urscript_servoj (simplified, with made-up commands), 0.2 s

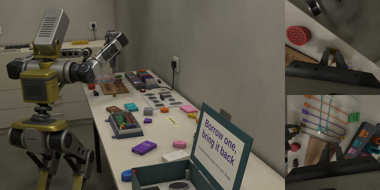R joints 124 29 -122 71 -58 88 -31, 530 -206 915, 0 0 -100, 90 -44 0, 18. L joints 96 2 -90 81 96 -91 41, 418 -69 816, 0 0 -100, 62 78 0, 20. Torso joints 230. Base. Camera -1639 -998 1430, 92 25 -30, 25 -97 -3
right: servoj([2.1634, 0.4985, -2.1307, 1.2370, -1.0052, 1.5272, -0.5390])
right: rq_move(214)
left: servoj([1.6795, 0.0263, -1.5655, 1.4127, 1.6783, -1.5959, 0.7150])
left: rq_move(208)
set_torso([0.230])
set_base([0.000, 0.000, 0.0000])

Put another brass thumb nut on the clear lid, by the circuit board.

right: servoj([2.1313, 0.4951, -2.1524, 1.1801, -1.0099, 1.5118, -0.4723])
left: servoj([1.7176, 0.0224, -1.5301, 1.3963, 1.7093, -1.6391, 0.7436])
left: rq_move(255)
